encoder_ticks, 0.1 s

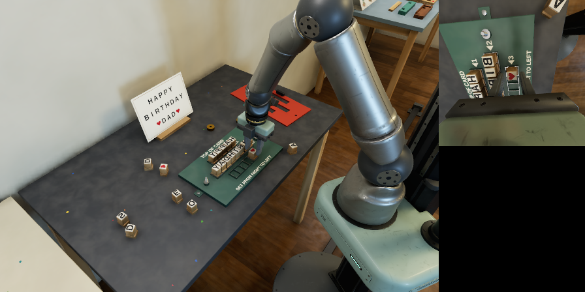R joints 32 28 -37 131 34 30 54, 206 -338 45, 1 0 -100, -50 86 0, 34. Torso joints 486. Base. Camera 594 367 786, -26 -69 -68, -93 36 0
2410,2367,1630,3537,2438,2395,2664,34,486,0,0,2048

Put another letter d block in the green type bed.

2372,2358,1609,3504,2401,2436,2696,34,486,0,0,2048
